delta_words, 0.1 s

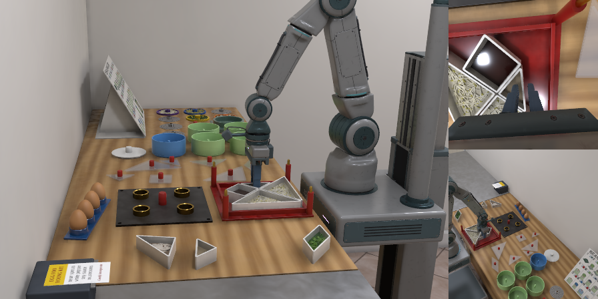R 101 569 1517, 0 100 0, -15 0 99, 17. Base. Camera 609, 1 30 96, 100 -2 0

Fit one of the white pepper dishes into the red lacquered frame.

R right 0 tipaway 0 close 1
